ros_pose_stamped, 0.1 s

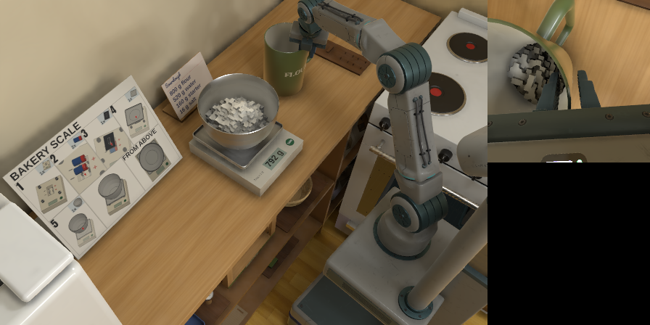R 614 -208 154, 16 -23 -96, -89 -46 -4, 23. Camera -37 769 1182, 40 -42 -82, -73 -69 0
pose: {position: {x: 0.6137, y: -0.2084, z: 0.1536}, orientation: {x: 0.844, y: -0.517, z: 0.129, w: 0.058}}
gripper: {position: 0.0231}

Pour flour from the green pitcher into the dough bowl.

pose: {position: {x: 0.6131, y: -0.2076, z: 0.1595}, orientation: {x: 0.845, y: -0.517, z: 0.127, w: 0.058}}
gripper: {position: 0.0405}
